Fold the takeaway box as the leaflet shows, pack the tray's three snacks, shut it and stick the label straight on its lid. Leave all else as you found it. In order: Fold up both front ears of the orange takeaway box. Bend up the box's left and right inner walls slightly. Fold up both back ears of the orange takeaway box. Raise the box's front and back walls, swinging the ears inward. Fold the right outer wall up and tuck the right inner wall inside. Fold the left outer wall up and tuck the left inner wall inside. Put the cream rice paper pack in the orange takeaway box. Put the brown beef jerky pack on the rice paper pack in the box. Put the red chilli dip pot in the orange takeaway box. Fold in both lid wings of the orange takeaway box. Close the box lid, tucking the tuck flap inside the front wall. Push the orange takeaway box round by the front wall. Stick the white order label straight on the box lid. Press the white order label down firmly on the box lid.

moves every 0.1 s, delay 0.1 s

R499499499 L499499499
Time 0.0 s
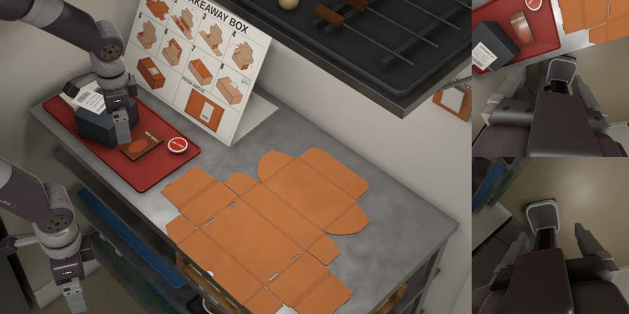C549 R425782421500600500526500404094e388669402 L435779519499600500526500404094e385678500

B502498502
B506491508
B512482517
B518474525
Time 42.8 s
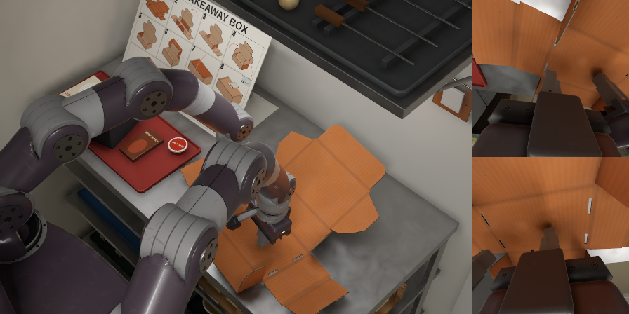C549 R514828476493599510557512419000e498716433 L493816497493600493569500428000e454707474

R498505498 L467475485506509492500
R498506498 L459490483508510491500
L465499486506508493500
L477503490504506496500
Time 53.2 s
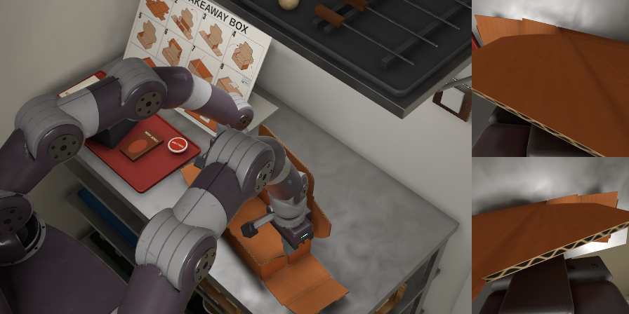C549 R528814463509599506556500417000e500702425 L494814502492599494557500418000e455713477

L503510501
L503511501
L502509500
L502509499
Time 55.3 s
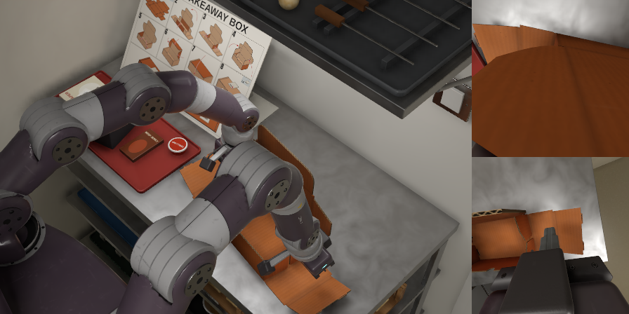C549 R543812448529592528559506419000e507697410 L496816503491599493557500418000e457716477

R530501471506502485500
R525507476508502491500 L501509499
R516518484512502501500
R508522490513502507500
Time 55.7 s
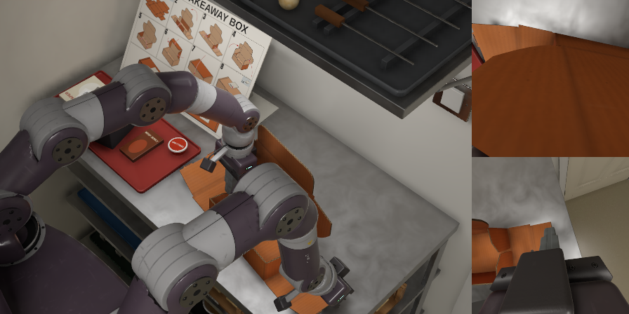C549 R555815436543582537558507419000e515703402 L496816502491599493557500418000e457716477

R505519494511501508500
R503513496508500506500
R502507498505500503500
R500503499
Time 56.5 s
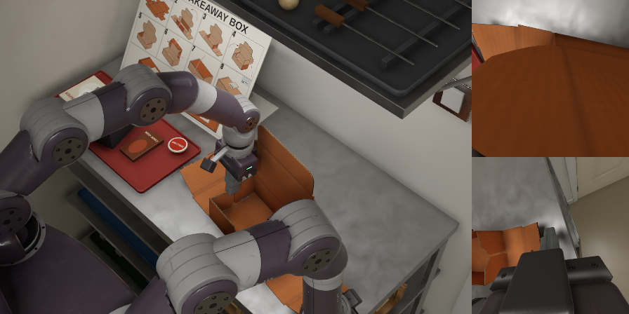C549 R557822433535579550555526421000e523710397 L497816502491599493557500418000e457716477

hold
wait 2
R501500502
hold
hold
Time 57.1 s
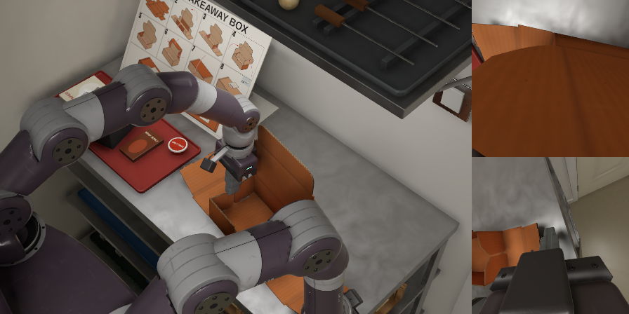C549 R557822433535579550555526421000e523710397 L497816502491599493557500418000e457716477

hold
R501507504
R501512507500499499500
R500509508
R497501507
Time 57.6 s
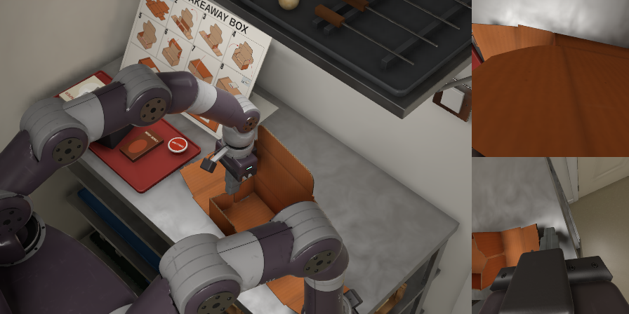C549 R557826435535579550556526421000e523713399 L497816502491599493557500418000e457716477

R494490509
R492480512500500500511
R490477514501500501500
R488479517503500503513
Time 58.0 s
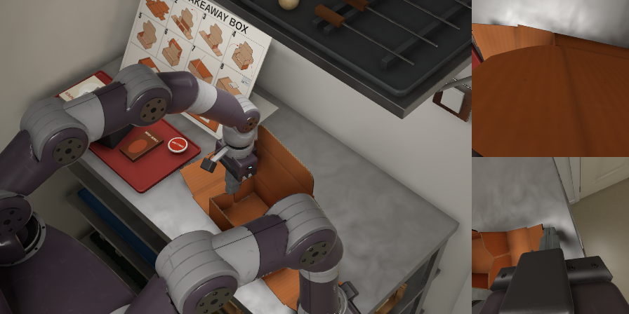C549 R555820439535579551556526421011e519707401 L497816502491599493557500418000e457716477

R487480519505500504500
R487482520506500504514
R486486521506500504500
R486490521505499504513
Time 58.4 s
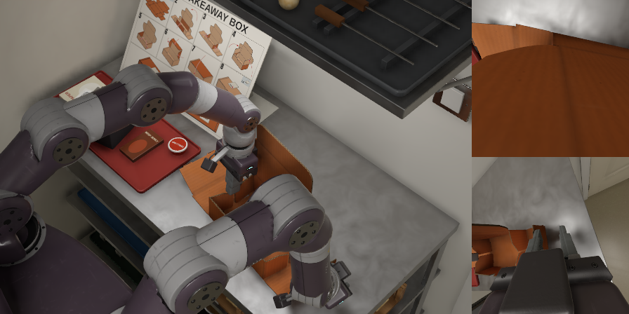C549 R549812446531577556554535423037e515701404 L497816502491599493557500418000e457716477

R485494522505499504500
R484497523506500504500
R483501524505500503500
R484504524504500503495
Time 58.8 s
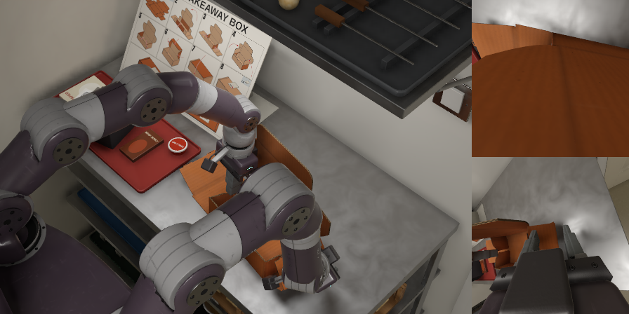C549 R543809456527574562552544426050e511701409 L497816502492599493557499418000e457716477

R485504521 L498509500
R487503518
R488503516499499499500
R489503515498499498500
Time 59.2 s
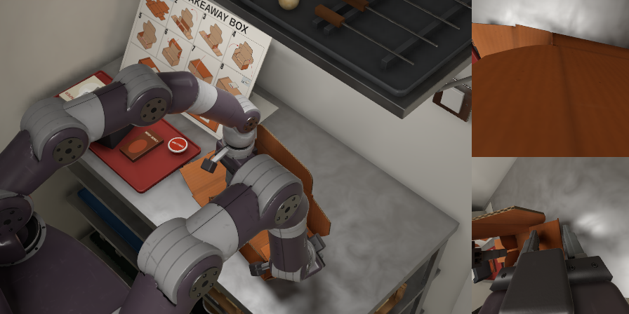C549 R536811464525572564551547427050e507703414 L497816502492599493557499418000e457716477

R491504513495500496500
R493506511491500494495
R496508507488500492500
R500510502486500490495
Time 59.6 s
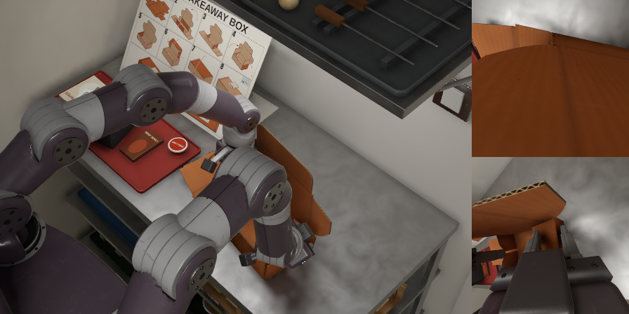C549 R533812469531576557554536424041e501703420 L497816502492599494557499418000e457716477

R501513499485500490500
R502513497485500490495
R503511496486500491500
R505510494488500492500
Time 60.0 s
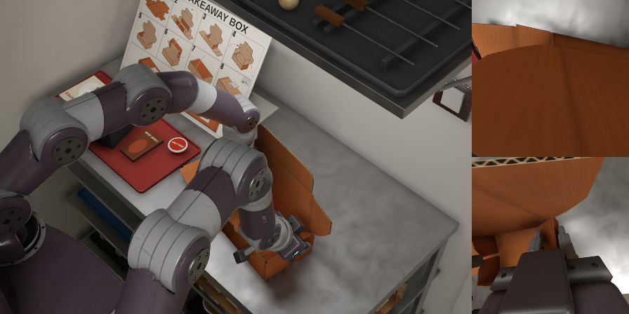C549 R533817469543581540557510419031e496706426 L497816502492599493557499418000e457716477

R506509494494500493500
R507511495500500494500
R506514497
R504515497
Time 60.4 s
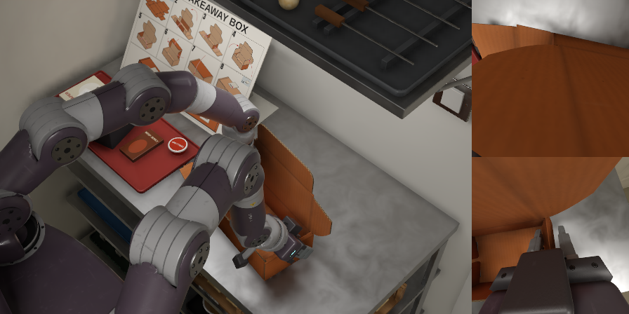C549 R535820468550579536558500419032e496711429 L497816502492599493557499418000e457716477

R502514497500501500495
R502513497
R502511497499500500495
R502512497
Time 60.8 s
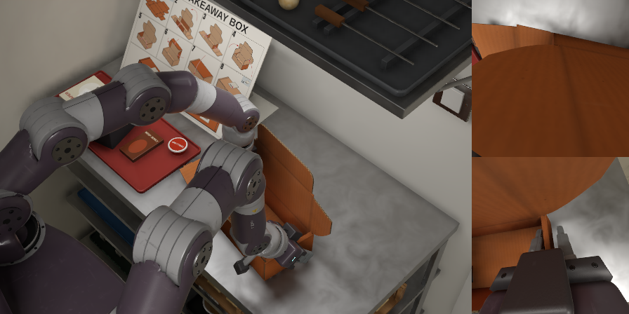C549 R535824468550579536558501418024e496713430 L497816502492599494557499418000e457716477

R502512497500500499497
hold
hold
hold
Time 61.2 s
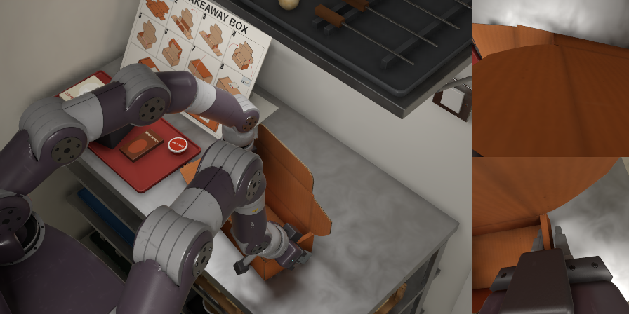C549 R535825468549580535558500418021e496714430 L497816502492599494557499418000e457716477

R503500498
R503493498
R503491499
R503491500502500498497
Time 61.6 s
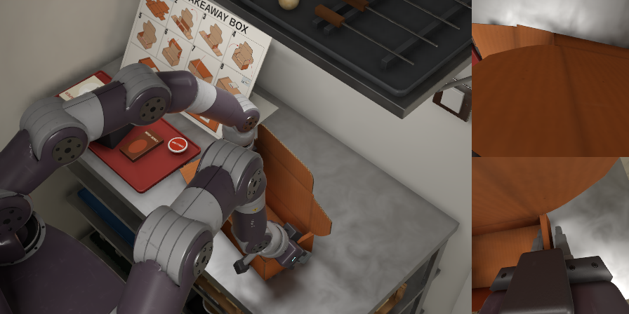C549 R535824467549580534558500418022e496712429 L497816502492599493557499418000e457716477

R502495499
hold
R502500499501500500497
R502500499
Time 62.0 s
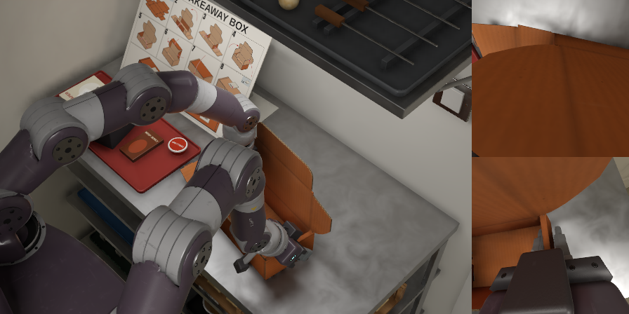C549 R535823468551579535557499418017e496712429 L497816502492599493557499418000e457715477

R501500499501500500497
R501501499
R501504499500499500497
R501507499
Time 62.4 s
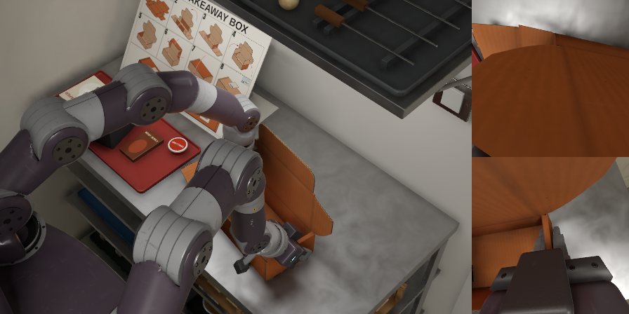C549 R535824467551579535557500418013e496713429 L497816502492599494557499418000e457715477

R501509499500500500497
R501511499
R501512499
R501513499500499500510
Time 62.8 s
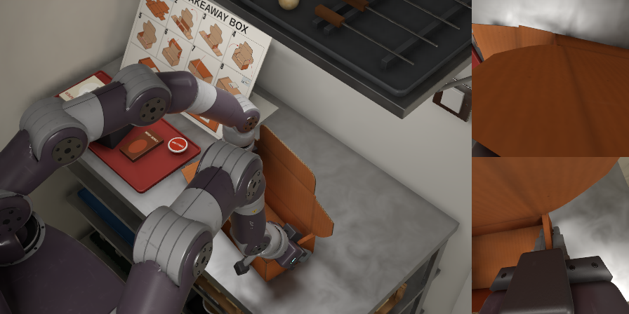C549 R535825467551579535557500418014e496714430 L497816502493600494557499418000e457716477

R501512499501499499507
R502512499
R502511499
R502509499 L497508499500500500500
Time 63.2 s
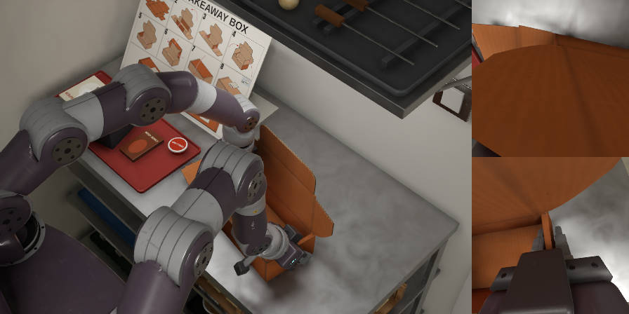C549 R535826467549580535557500418021e497714430 L497816502493600494557499418000e457716477

R502502499 L497501503504500495500
R502494500 L495494509508499489500
R502492500 L490493520511499486500
R501494500502500497497 L485494531513500486500
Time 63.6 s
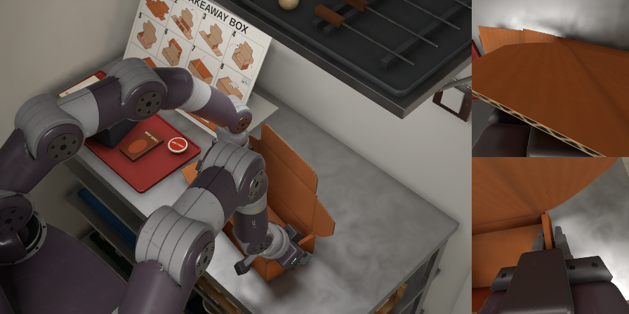C549 R536824468549580535558500418021e496712429 L496815506504600502558499419000e451708477

L482497536513500486500
R499499500501500499497 L482498538513499487500
L482499538515498488500
R500500499500500500497 L483499538515498489500
